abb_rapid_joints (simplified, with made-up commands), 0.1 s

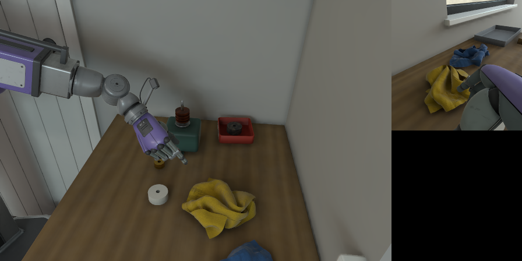R joints -31 71 46 -52 -39 125, 651 269 872, 47 43 -78, 67 -74 -1, 46, tips 15 3 122, 15 91 122, 6 36 87, -9 32 79, -18 32 70. Torso joints 694. Camera 938 -260 1353, -34 75 -57, 91 42 1
MoveAbsJ [-31.2,70.6,46.0,-51.9,-38.6,125.4], v10, fine, tool0;
g_MoveTo 45.5;
Set_thumb [15.0,3.4,122.1];
Set_index [15.4,91.5,121.8];
Set_middle [6.4,36.4,87.2];
Set_ring [-9.1,31.6,78.7];
Set_little [-18.2,32.4,70.1];
Set_torso [693.7];

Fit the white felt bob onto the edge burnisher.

MoveAbsJ [-29.9,65.9,23.8,-61.9,-40.8,143.0], v1000, fine, tool0;
g_MoveTo 45.2;
Set_thumb [15.1,3.5,122.1];
Set_index [15.6,91.2,121.8];
Set_middle [6.4,36.3,87.2];
Set_ring [-9.2,31.5,78.0];
Set_little [-17.7,32.6,70.7];
